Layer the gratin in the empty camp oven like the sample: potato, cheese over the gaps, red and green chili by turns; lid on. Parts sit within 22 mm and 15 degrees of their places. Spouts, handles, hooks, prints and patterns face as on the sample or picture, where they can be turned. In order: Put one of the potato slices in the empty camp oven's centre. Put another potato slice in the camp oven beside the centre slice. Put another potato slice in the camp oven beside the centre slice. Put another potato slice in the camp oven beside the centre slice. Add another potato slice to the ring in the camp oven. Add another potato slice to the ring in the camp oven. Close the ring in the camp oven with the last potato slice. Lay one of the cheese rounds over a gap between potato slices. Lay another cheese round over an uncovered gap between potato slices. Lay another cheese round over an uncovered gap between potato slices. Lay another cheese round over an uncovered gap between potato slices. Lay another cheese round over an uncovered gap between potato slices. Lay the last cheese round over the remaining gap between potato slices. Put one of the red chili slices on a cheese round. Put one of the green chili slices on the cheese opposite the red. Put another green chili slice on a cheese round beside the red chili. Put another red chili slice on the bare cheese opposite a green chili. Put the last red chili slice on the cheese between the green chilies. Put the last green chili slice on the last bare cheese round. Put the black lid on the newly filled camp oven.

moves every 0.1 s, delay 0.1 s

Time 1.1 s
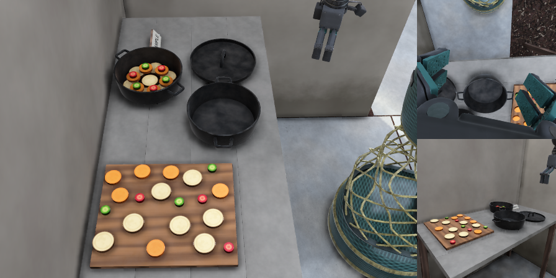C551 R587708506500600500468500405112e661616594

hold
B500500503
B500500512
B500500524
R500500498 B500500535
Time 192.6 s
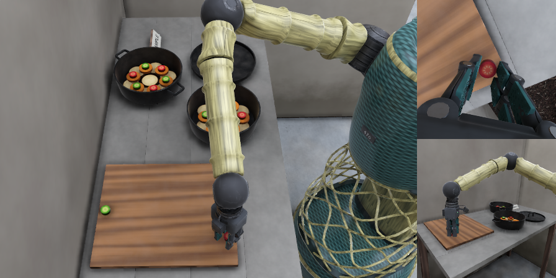C551 R515777392500600500573500431028e511676507

R497490546500497500500e497494547
R495489550500497500500e500492552
R496489551500497500500e502494553
R496489552500497499500e504496553
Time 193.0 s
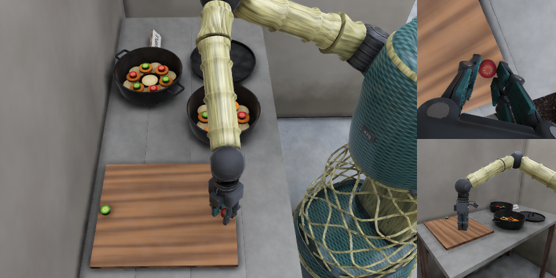C551 R513772412499600500575500434028e510673528

R495489552501497499500e505497554
R495489553501497500500e508497554
R496490552501497500500e510500553
R496490552501497500500e511503554
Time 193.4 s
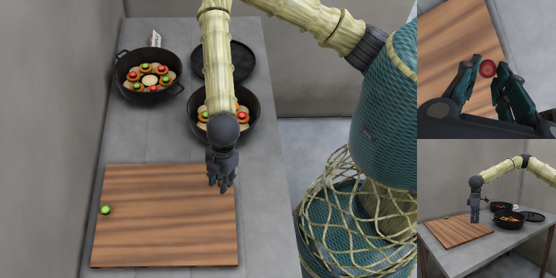C551 R511768435500600499578500438028e513672553

R496491552501497500500e513506554
R495493552501497499500e515508554
R495496553501497499500e517511553
R495498551501497500500e518512551
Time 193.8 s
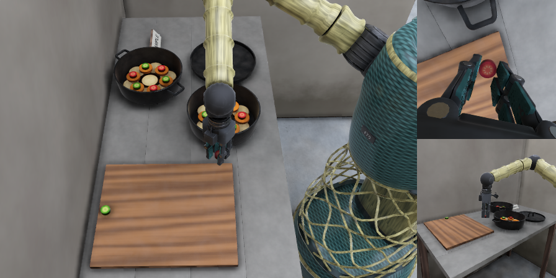C551 R509764460500600499581500442028e520676577

R496500550501497500500e519515550
R496500545501497500500e519515544
R496500541e518517540
R497500536501498500500e517515534
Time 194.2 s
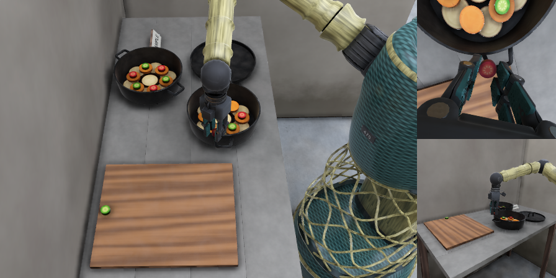C551 R507764478500600500584500445028e528684597

R497502532501498500500
R497504526
R498505520501499500500
R499507513
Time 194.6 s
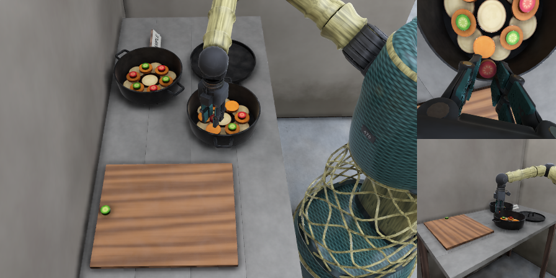C551 R505766491500600500585500447028e534689608

R500507507500499500500
R500505503
hold
hold
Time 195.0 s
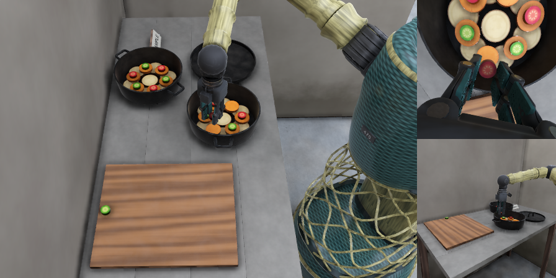C551 R505768495500600500585500448028e535691610

hold
R501511500
R502522500e496508498
R501528500e495510499
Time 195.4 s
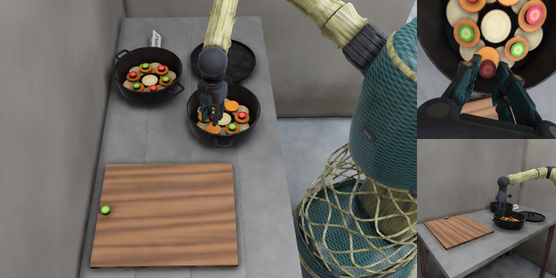C551 R505774495500600500585500448028e534692609

R500526500e495509498
R501520500e496505497
R501513499e497504498
R500507499
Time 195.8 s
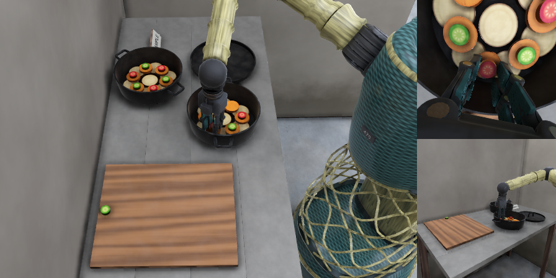C551 R505782495500600500585500448028e532695608

R500502500
hold
hold
hold
R500499499500500500512
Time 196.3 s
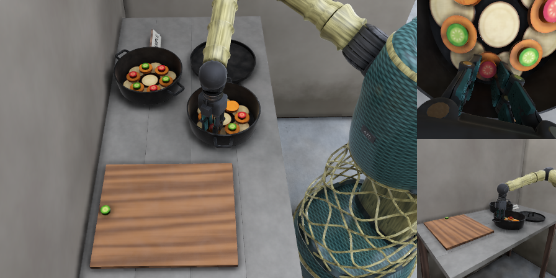C551 R505783495500600500585500448028e532695608

hold
hold
R501500500
R500498500
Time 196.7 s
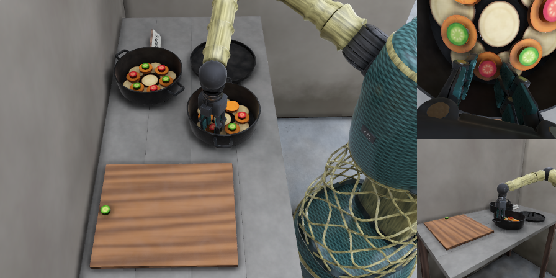C551 R505783494500600500585500448041e532695608

R500489500
R499477498
R494465493500502500500
R487460487500505500500e497484488
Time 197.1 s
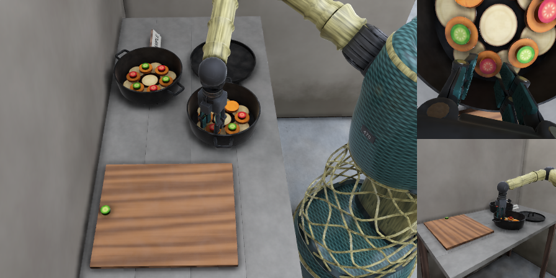C551 R504774494500600499585500447041e533691608

R476469476500510500500e488481476
R466484467500513500500e480480464
R461495462500514500500e476482456
R460501461500514501500e476487454
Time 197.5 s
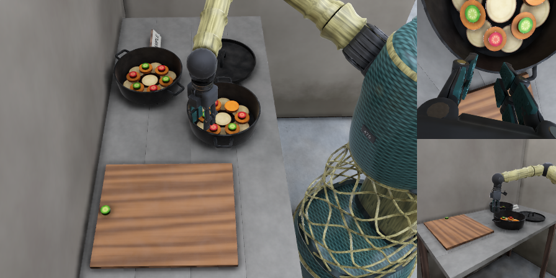C551 R491765481500600500574500433041e526683594

R461504462500515501500e477491454
R460507462499515502500e479493455
R460509462499514502500e480497455
R461510462499514502500e480501454
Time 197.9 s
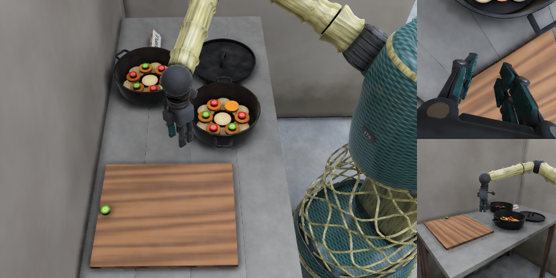C551 R474767464499600499558500418041e516680574

R461511462499515502500e482503454
R461511463499515502500e483505453
R461511463500515502500e485507452
R461511463500514502500e486509451
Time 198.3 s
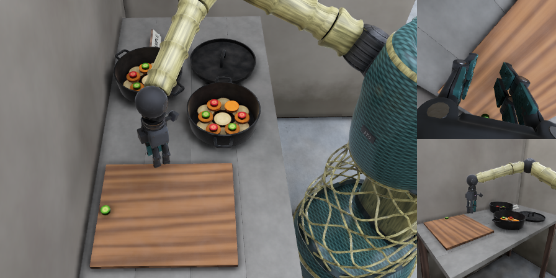C551 R459771450498600499541500409041e509682553

R462512463499514502500e488510452
R463511464499514502500e490511452
R466510467500513502500e492514455
R469509470500512502500e493516458
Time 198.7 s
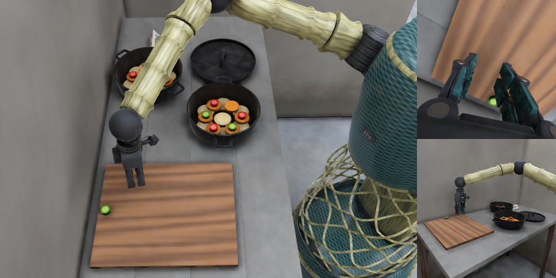C551 R443775434497600499521500402041e505688531

R472508474500510502500
R476507478499508501500
R480506481499507501500
R483505485500505502500
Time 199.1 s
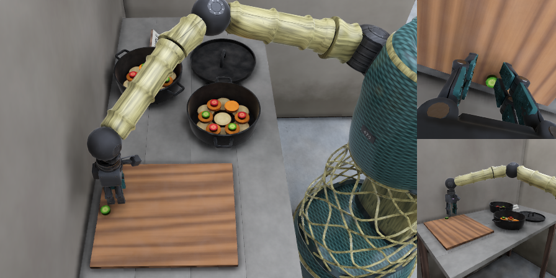C551 R432778423497600500507500400041e503694516

R487504488500503501500
R492503491500502501500
R495501496
hold
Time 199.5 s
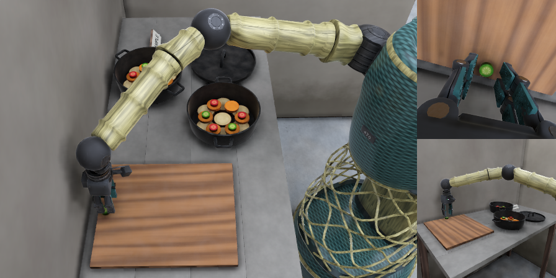C551 R427780418495600500502500400041e503696509

hold
hold
R500507500500500500507
R500513500e497510499
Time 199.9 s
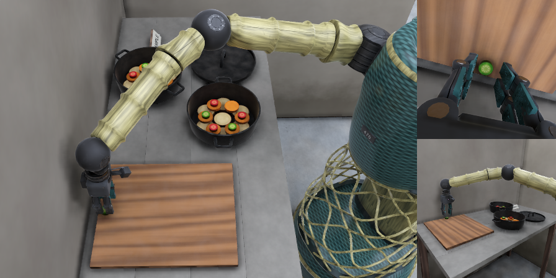C551 R427781418495600500502500400042e503697509

R500515500e497511500
R500514500
R501510500
R501508499
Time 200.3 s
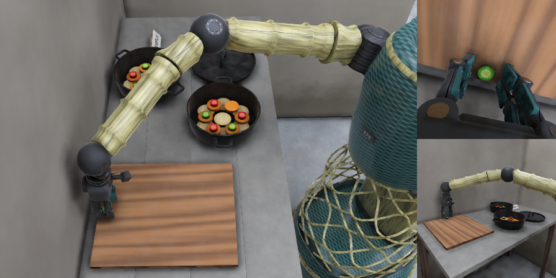C551 R427787418495600500502500400048e502700509

hold
R500502500
hold
hold
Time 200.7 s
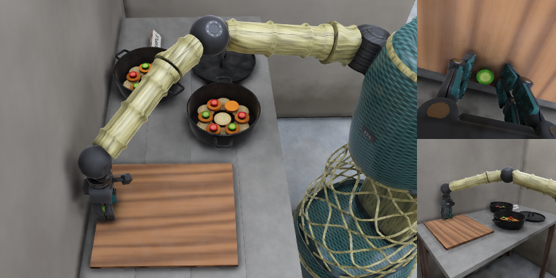C551 R426788418495600500502500400048e502701509

R501500500500499500481
hold
hold
hold
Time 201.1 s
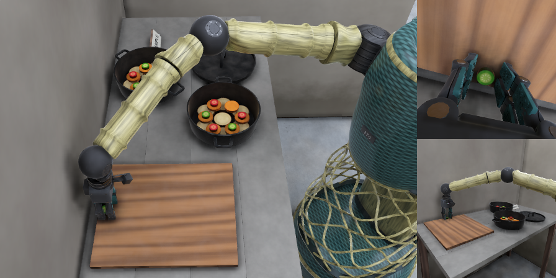C551 R427788418495600500503500400029e502701509

R500498499
R500488500
R501477501
R504473504e502486508
